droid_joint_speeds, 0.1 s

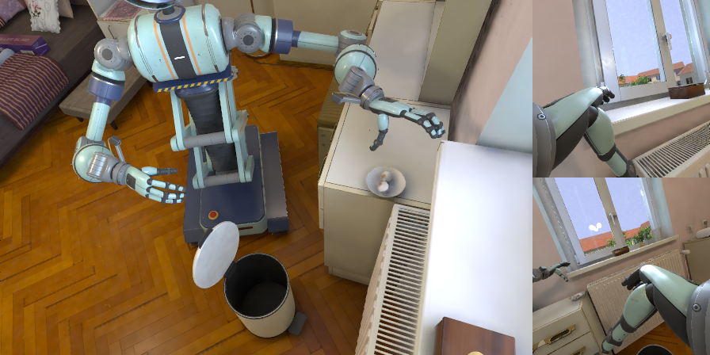R joints 39 31 -30 109 -98 51 -150, 529 -15 852, -18 85 -49, 88 37 30, 96, tips 15 -12 123, 21 106 124, 4 106 125, -13 107 122. L joints 7 74 9 110 15 -54 85, 586 578 928, 75 13 -65, -43 -65 -63, 96, tips 15 36 106, 21 -129 107, 4 -130 108, -13 -131 104. Torso joints 181. Camera 1115 298 1600, -59 -7 -80, 7 99 -14

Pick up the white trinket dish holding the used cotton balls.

[-0.02, 0.02, 0.02, 0.00, 0.03, 0.00, -0.02, 0.00, 0.000, 0.000, 0.000, 0.000, 0.000, 0.000, 0.000, 0.000, 0.000, 0.000, 0.000, 0.000, 0.00, -0.29, 0.04, 0.11, 0.08, -0.70, 0.34, 0.00, 0.000, 0.000, 0.000, 0.000, 0.000, 0.000, 0.000, 0.000, 0.000, 0.000, 0.000, 0.000, 0.000]
